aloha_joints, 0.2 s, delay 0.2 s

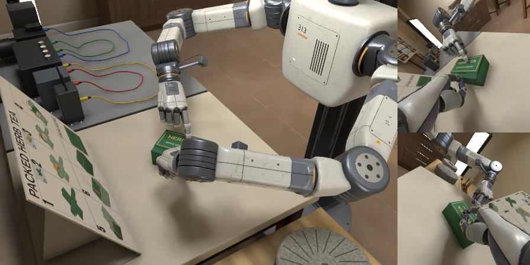R joints 71 43 -72 104 91 -50 -17, 537 -43 847, 7 21 -97, 32 92 22, 0, tips 33 78 94, 29 112 121, 5 40 64, -10 37 59, -22 38 55. L joints 71 29 -56 65 103 -85 -65, 619 125 841, -1 -10 -99, 10 99 -10, 0, tips 33 -79 95, 29 -108 122, 6 -40 64, -10 -38 59, -22 -37 54. Torso joints 549. Base. Camera 875 646 1462, -39 -67 -63, -87 50 1
[1.232, 0.511, -0.982, 1.134, 1.805, -1.492, -1.133, 0.00, 0.033, -0.079, 0.095, 0.029, -0.108, 0.122, 0.006, -0.040, 0.064, -0.010, -0.038, 0.059, -0.022, -0.037, 0.054, 1.248, 0.753, -1.255, 1.816, 1.591, -0.868, -0.296, 0.00, 0.033, 0.078, 0.094, 0.029, 0.112, 0.121, 0.005, 0.040, 0.064, -0.010, 0.037, 0.059, -0.022, 0.038, 0.055, 0.549, 0.000, 0.000, 0.000]

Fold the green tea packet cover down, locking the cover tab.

[1.247, 0.501, -0.980, 1.092, 1.808, -1.508, -1.156, 0.00, 0.033, -0.078, 0.095, 0.029, -0.111, 0.120, 0.006, -0.040, 0.064, -0.010, -0.038, 0.059, -0.022, -0.038, 0.054, 1.258, 0.744, -1.261, 1.811, 1.584, -0.883, -0.284, 0.00, 0.033, 0.078, 0.095, 0.029, 0.109, 0.121, 0.005, 0.040, 0.064, -0.010, 0.037, 0.058, -0.022, 0.038, 0.055, 0.548, 0.000, 0.000, 0.000]
